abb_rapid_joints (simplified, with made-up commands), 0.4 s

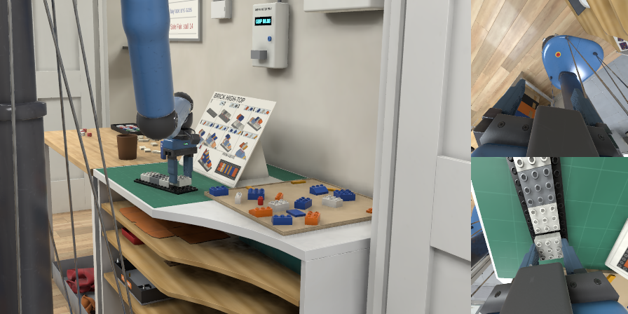R joints -21 15 83 0 -98 -50, 498 -55 41, 0 0 -100, 94 -33 0, 46. L joints 10 -48 143 0 -100 -10, 134 225 100, -9 -1 -100, 0 -100 1, 94. Torso joints 697. Base. Camera -1000 -957 451, 88 42 -19, 43 -90 1
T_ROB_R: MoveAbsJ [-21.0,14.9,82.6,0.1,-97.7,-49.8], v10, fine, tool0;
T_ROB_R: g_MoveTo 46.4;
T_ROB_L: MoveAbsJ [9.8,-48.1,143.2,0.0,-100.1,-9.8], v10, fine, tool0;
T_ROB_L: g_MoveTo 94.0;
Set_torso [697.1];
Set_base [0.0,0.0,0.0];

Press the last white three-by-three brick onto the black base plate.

T_ROB_R: MoveAbsJ [-21.0,14.9,82.0,0.1,-97.0,-49.9], v10, fine, tool0;
T_ROB_R: g_MoveTo 36.7;
Set_base [-0.1,0.0,0.0];
